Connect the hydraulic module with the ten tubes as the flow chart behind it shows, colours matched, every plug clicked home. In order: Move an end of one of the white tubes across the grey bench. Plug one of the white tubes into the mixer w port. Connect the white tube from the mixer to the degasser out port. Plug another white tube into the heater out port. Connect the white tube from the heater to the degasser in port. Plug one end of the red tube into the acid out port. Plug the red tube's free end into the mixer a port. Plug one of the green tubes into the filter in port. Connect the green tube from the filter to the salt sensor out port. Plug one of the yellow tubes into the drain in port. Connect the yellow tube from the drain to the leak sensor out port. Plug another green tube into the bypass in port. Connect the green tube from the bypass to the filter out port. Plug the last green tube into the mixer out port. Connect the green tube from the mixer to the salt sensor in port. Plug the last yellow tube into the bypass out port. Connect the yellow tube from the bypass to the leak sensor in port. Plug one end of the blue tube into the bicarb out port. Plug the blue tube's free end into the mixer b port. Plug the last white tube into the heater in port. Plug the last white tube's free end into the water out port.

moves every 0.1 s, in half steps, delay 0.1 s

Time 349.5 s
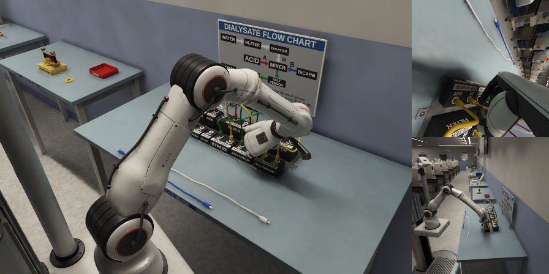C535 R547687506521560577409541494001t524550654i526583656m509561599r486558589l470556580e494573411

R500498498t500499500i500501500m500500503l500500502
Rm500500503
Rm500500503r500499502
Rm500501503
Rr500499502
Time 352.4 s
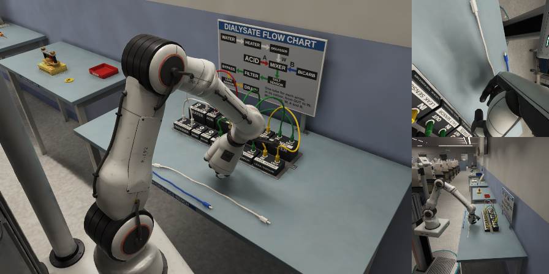C535 R508690495493554584455573449009t524545655i525589657m509561605r486557594l469555585e474559403

R425478532501450466500
R423480526503450466500
R423482520503450466500
R424484516503450468500
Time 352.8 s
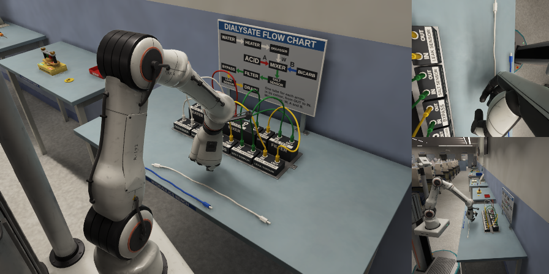C535 R491686502476557579498580441009t524545655i525589657m509561605r486557594l469555585e463556401

R422488516503448468500
R424490516505450468500
R422492516505450468500
R422492518505448468500
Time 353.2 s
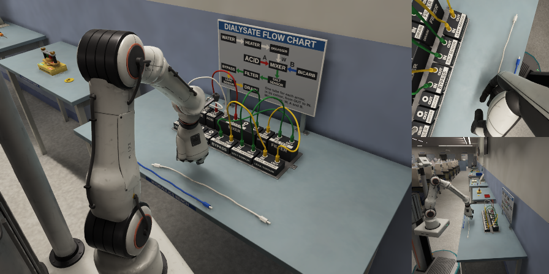C535 R473684505463563568540577450009t524545655i525589657m509561605r486557594l469555585e456554398

R423494520505448468500
R423496522507448468500
R423498524507448470500
R421498524507448470500
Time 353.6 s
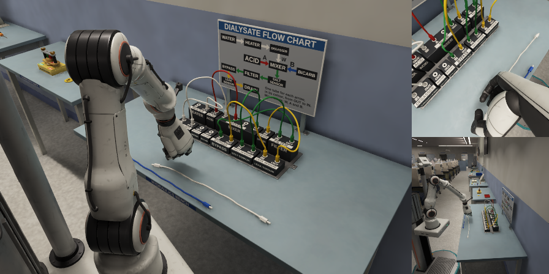C535 R456683509455571554573564476009t524545655i525589657m509561605r486557594l469555585e450554398

R421500526507448470500
R421502524507448470500
R423504524509448470500
R425506522509448472500
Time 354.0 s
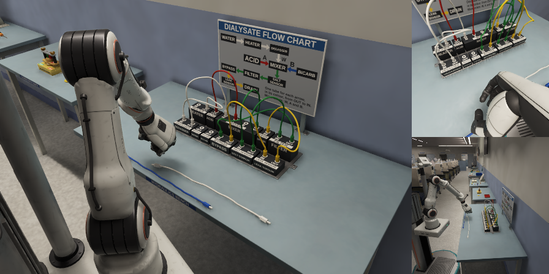C535 R439684514455580539589545511009t524545655i525589657m509561605r486557594l469555585e445555401

R425508520509448472500
R425510520509448470500
R426514518509450470500
R428516518509450470500
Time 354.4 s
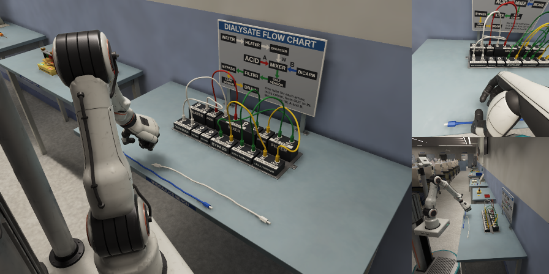C535 R422687519461588526584522549009t524545655i525589657m509561605r486557594l469555585e440557406

R438522514509456474500
R450530511507466480500
R468532507504478488500
R486530504504488494500
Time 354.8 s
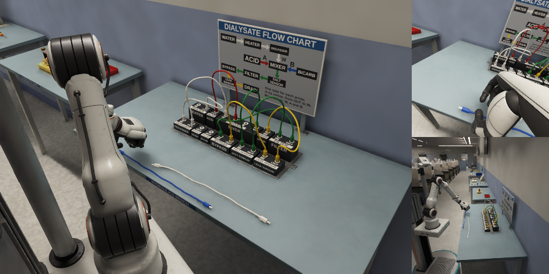C535 R409693522472594520568505573009t524545655i525589657m509561605r486557594l470555585e434560412

R498518500
hold
hold
hold
